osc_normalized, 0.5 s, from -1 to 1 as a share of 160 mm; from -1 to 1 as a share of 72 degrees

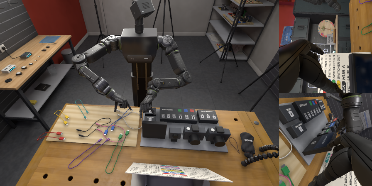R 585 -77 208, 37 11 -92, -6 99 10, 60, tips 13 -10 103, 13 89 104, 5 36 63, -8 34 56, -18 33 51. L 635 78 222, 74 24 -62, -54 76 -35, 61, tips 13 11 103, 13 -89 104, 5 -36 63, -8 -33 55, -18 -33 50. Base. Camera 1206 90 925, -73 -7 -68, -6 100 -4

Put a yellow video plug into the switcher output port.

[-0.002, 0.000, 0.001, 0.000, 0.000, 0.000, -0.49, 0.000, 0.000, 0.000, 0.000, 0.000, 0.000, 0.000, 0.000, 0.000, 0.000, 0.000, 0.000, 0.000, 0.000, 0.000, -0.001, 0.000, 0.001, 0.000, 0.000, 0.000, -0.51, 0.000, 0.000, 0.000, 0.000, 0.000, 0.000, 0.000, 0.000, 0.000, 0.000, 0.000, 0.000, 0.000, 0.000, 0.000, -0.152, -0.680, 0.026]
